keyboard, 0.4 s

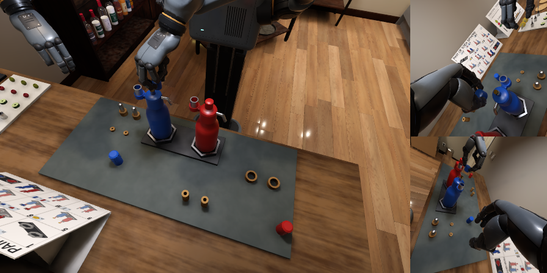R -399 397 513, 0 100 -1, 68 0 -74, 38, tips 16 19 124, 26 73 124, 6 73 125, -13 40 67. L -119 389 442, 1 100 0, 72 0 70, 17, tips 17 -29 123, 25 -63 124, 6 -62 124, -14 -43 56. Base. Camera 704, 3 83 55, 100 -4 0

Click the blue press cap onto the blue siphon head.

R> x1 L> a20 f12 w18 x15
